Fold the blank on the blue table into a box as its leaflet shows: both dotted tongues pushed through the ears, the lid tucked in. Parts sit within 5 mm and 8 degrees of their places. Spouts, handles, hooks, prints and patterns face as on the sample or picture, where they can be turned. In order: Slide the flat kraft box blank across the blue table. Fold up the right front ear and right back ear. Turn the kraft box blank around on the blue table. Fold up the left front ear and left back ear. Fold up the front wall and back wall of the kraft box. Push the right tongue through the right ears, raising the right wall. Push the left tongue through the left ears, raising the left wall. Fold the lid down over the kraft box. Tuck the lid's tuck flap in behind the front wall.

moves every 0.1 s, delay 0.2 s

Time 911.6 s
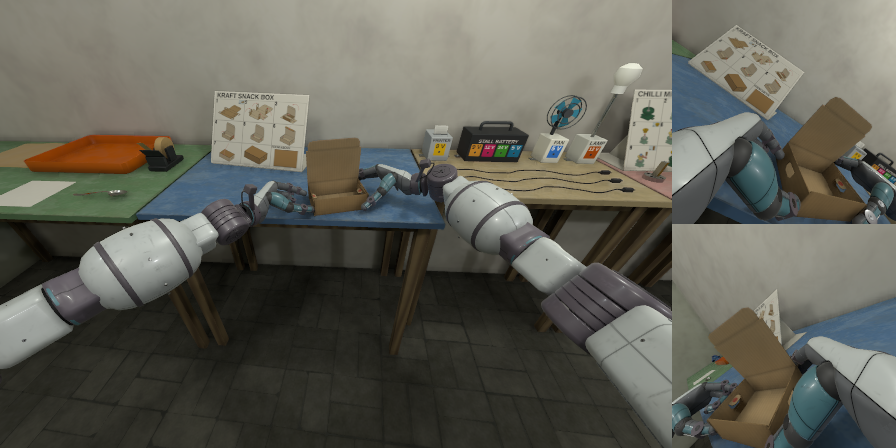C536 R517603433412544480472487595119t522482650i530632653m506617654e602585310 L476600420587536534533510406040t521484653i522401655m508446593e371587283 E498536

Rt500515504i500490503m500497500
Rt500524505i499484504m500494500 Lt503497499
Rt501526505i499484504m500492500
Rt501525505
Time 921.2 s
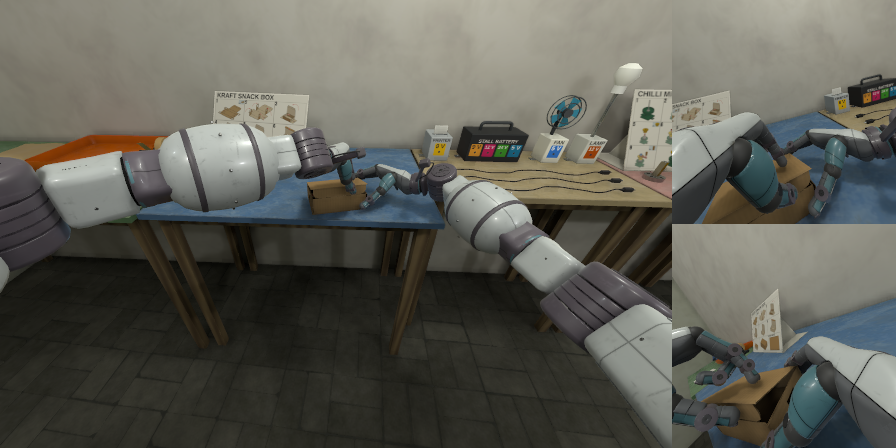C536 R517602433413544480471487595112t522490652i530627654m506618655e601585311 L511585423537587532503533406019t522471654i523418655m508446593e397543314 E498536

Lt500492499
Lt499492499
Lt499492499
Lt499492498
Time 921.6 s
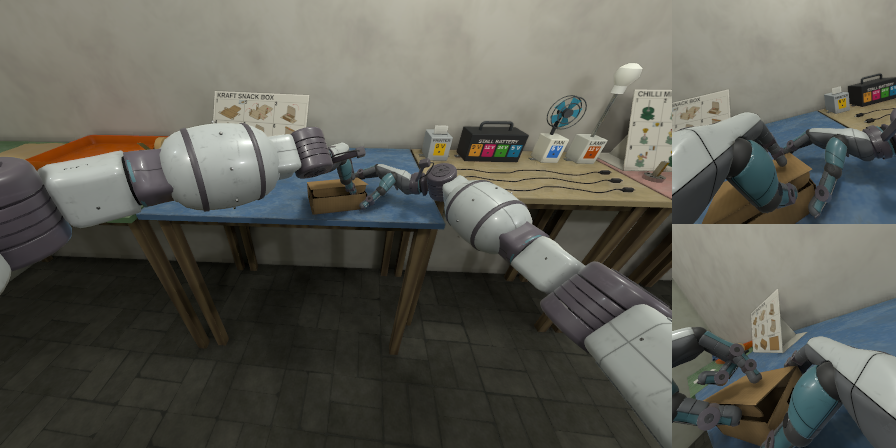C536 R517602434413544480472487595112t522490652i530627654m506618655e601585311 L511586423537588531503532405018t522470654i523417655m508446593e397543314 E498536

Lt499492498
Lt499492498
hold
hold
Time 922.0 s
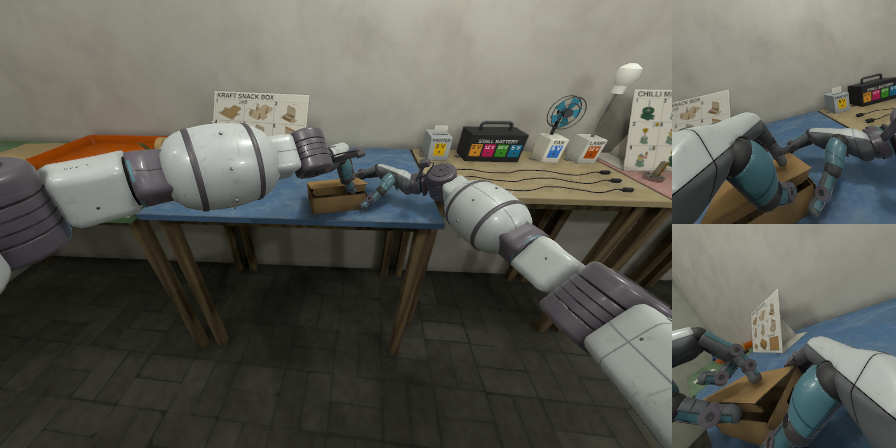C536 R517602434413544480472487595112t522490652i530627654m506618655e601585311 L511586423537588531503532405015t522467653i523417655m508446593e397543314 E498536

hold
hold
L500502501499500500500t500498500
L500504502495500499500
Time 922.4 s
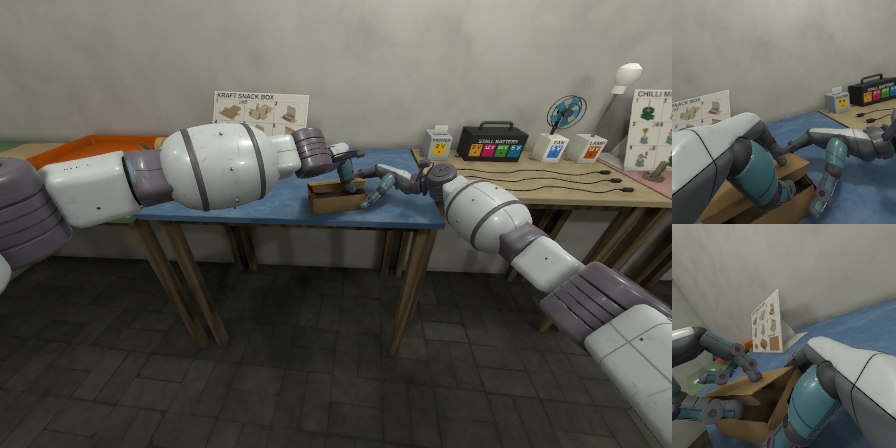C536 R517602433413544480472487595112t522490652i530627654m506618655e601585311 L511586424537587531503532405012t521464652i523417655m508446593e398543314 E498536

L500506503491500499500t499499500
L500506503490500499500e507490503
L500506502491500499500t500498500i499500500
L500505499492500499500
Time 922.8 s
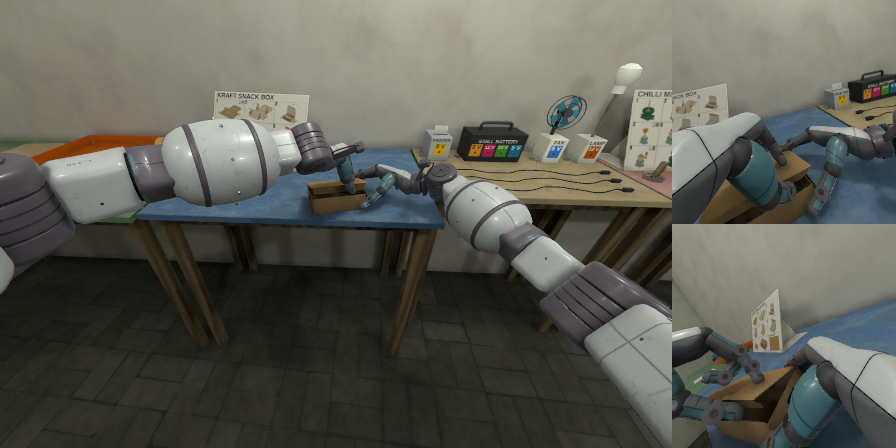C536 R517602433413544480471487595112t522490652i530627654m506618655e601585311 L511587424538589525503525403016t520467653i523416655m508446593e399542314 E498536

L500505496493500499500
Rt499517503i498492502m501487500 L501504493495500499500t502494499
L502504491496500500500t502493499i500504500
L502506492t502493499i500506499
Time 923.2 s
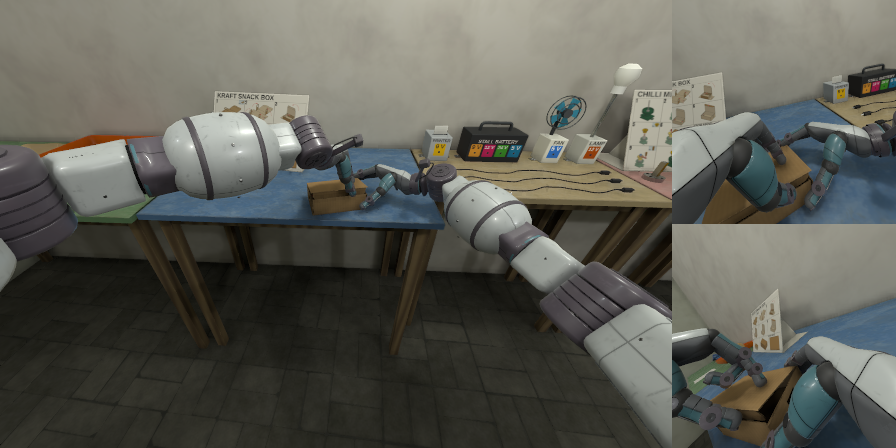C536 R517603433413544480471487595112t522490652i530627654m506618655e601585311 L511588423540590517504517401020t520470654i522412655m508446593e400540315 E498536

Rt499513502i498494501m501491500 L502507494500500500500i500506499
Rt500504501i500498500m500497500 L501509495501500500500t500501500i500506499
Rt500499500i500501500m500501500 L501511494501501501500t500504500i501507499
L502513494501501501500
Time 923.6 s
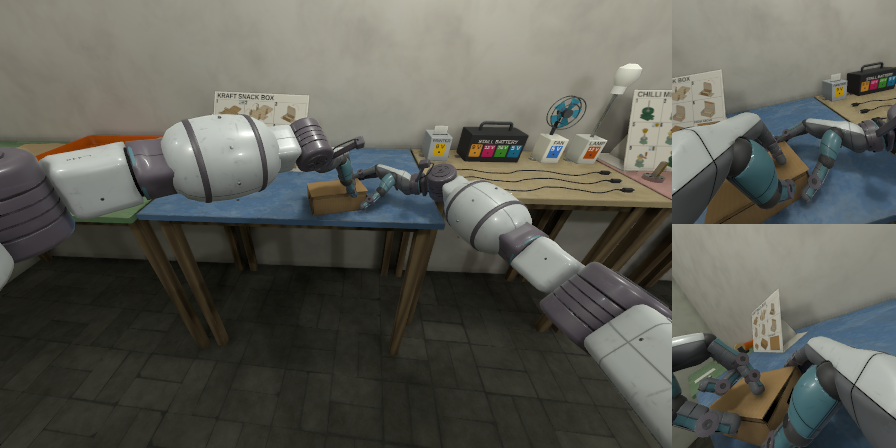C536 R517603433413544480471487595111t522490652i530625655m506617655e601585311 L512589420540590517504516401013t522463653i522413655m508446593e399541315 E498536

Rm500501500 L502513495t500503500i501510498
Rt500501501i500501500m500501500 L502511496499500500500i501511498
Rt500500501i500502499m500503500 Li501510498e500499500
Rt500498500i500511495m500509500 Li501510498
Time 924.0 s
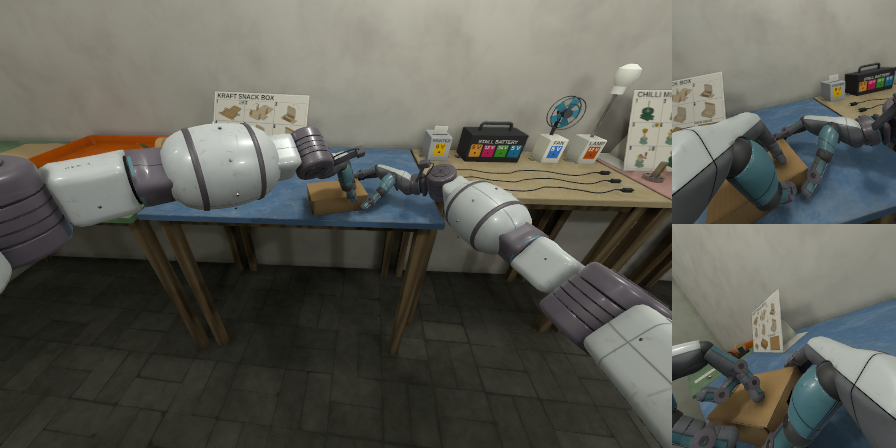C536 R517603433413544480471487595118t522486651i530629654m506619655e601585311 L512591419539590519503519402017t522467653i523414655m508446593e398543314 E498536

Rt500495498i500511494m500514498
Ri499511493 Li501510498
Rt500497498i500511493
Rt500502500i500503497
